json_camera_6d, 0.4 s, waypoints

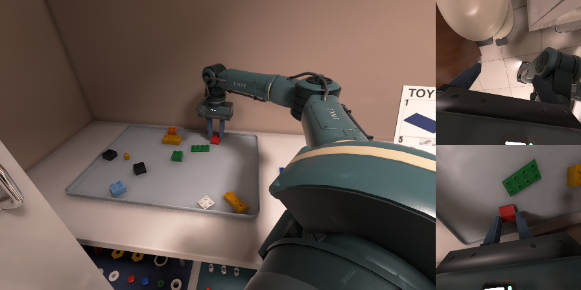R -7 -40 729, 1 81 58, -96 -16 24, 31. L -262 691 205, -8 86 50, 53 -38 75, 110. Base. Head -50 36. Camera 1208, 0 -81 -58
{"right": {"position": [-0.007, -0.040, 0.729], "rotation": [-0.282, 0.561, -0.778, -0.959, -0.157, 0.235], "gripper": 0.031}, "left": {"position": [-0.262, 0.691, 0.205], "rotation": [-0.843, -0.325, 0.429, 0.532, -0.383, 0.755], "gripper": 0.110}, "base": [0.000, 0.000, 0.000], "head": [-0.872, 0.623]}

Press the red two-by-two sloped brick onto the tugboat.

{"right": {"position": [-0.006, -0.039, 0.729], "rotation": [-0.283, 0.561, -0.778, -0.959, -0.156, 0.236], "gripper": 0.014}, "left": {"position": [-0.262, 0.691, 0.205], "rotation": [-0.843, -0.325, 0.429, 0.532, -0.383, 0.755], "gripper": 0.110}, "base": [0.000, 0.000, 0.000], "head": [-0.870, 0.624]}
